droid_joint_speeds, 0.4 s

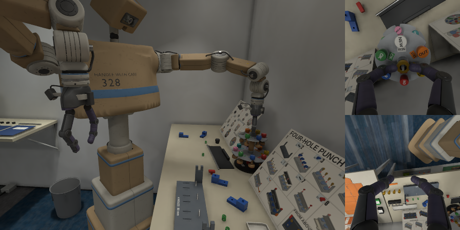R joints 125 35 -117 119 -72 22 45, 347 -253 1097, 0 0 -100, -57 82 0, 38, tips 0 -27 146, 0 27 147. L joints 97 44 -123 48 -71 22 31, 450 520 975, 0 0 -100, -42 91 0, 22, tips 0 21 130, 0 -17 130. Torso joints 598. Base. Camera 830 -371 1291, -72 64 -26, 66 75 1

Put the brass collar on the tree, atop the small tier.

[0.00, 0.00, 0.00, 0.00, 0.00, 0.00, 0.00, 0.70, 0.000, 0.000, 0.000, 0.000, 0.000, 0.000, -0.02, 0.02, 0.03, 0.05, 0.03, -0.06, 0.04, 0.95, 0.000, 0.000, 0.000, 0.000, 0.000, 0.000, 0.000, 0.000, 0.000, 0.000]
